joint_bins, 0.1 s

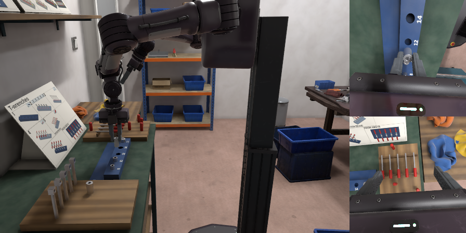R joints 39 59 -41 114 -67 -38 109, 544 -234 274, 56 10 -82, 18 -98 0, 110. L joints 81 26 -113 86 -63 -6 71, 470 118 109, 0 0 -100, -98 -18 0, 19. Torso joints 916. Base. Camera 71 1086 568, 15 -93 -34, -99 -16 -1

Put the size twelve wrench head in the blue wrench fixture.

128 128 128 128 128 128 128 255 124 125 127 123 131 127 126 0 128 128 128 128
